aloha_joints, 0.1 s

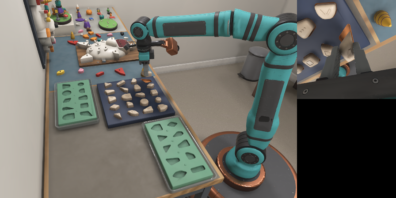R joints 40 3 101 -3 83 160, 512 -391 78, -13 5 -99, -34 -94 0, 25. Base. Camera 824 493 673, -27 -72 -64, -95 31 6
[0.697, 0.058, 1.758, -0.044, 1.453, 2.801, 0.22, 0.000, 0.000, 0.000]

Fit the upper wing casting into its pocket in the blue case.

[0.697, 0.061, 1.779, -0.045, 1.429, 2.800, 0.00, 0.000, 0.000, 0.001]
